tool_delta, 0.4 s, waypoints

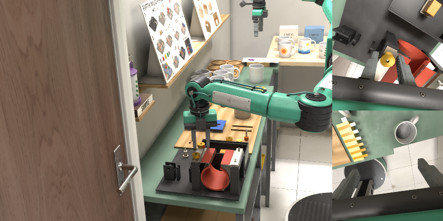R 452 542 2247, 0 100 0, 39 0 92, 110. L 74 703 1328, 1 100 0, 100 -1 2, 34. Base. Camera 849, -3 39 92, 100 7 0

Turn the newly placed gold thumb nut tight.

R500500500500500500500 L500500500500500455500 B500500500
